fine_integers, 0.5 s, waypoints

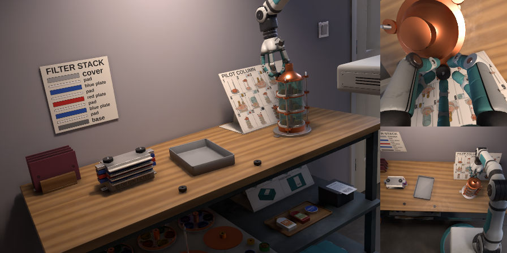R 616 18 255, -18 -1 -98, 95 27 -17, 32, tips 0 -24 147, 23 -7 147, 14 20 147, -14 20 147, -23 -7 147. Base. Camera -537 1117 515, 84 -46 -28, -51 -85 -12
61607,1795,25517,-18063,-23920,1716,3238,0,-2362,14653,2321,-734,14654,1422,1952,14672,-1447,2015,14650,-2255,-729,14688,0,0,0

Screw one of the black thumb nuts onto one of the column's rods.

61553,1807,25491,-22256,-20598,1752,680,0,-1086,14230,740,-194,14008,404,586,13994,-549,707,13996,-600,-208,13964,-2,7,0
